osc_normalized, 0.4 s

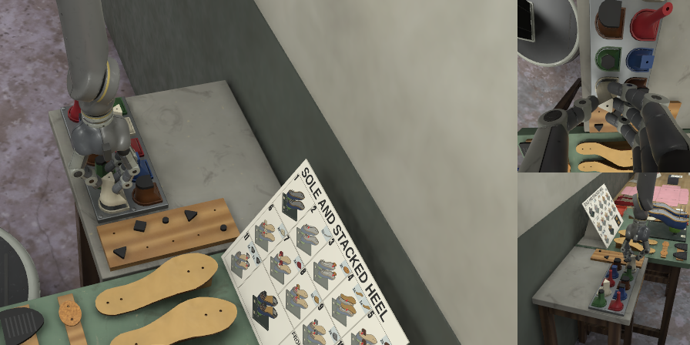R 473 -181 105, 7 1 -100, 98 16 7, 20, tips 0 -21 176, 30 15 176, 0 23 179, -30 15 176. Base. Camera 401 -1342 1437, 22 64 -74, 97 -20 12

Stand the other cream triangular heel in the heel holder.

[0.003, 0.005, -0.020, -0.001, 0.001, 0.028, 0.94, 0.000, 0.003, 0.003, 0.000, -0.009, -0.003, 0.000, -0.001, 0.004, 0.000, -0.007, 0.000, 0.000, 0.000, 0.000]
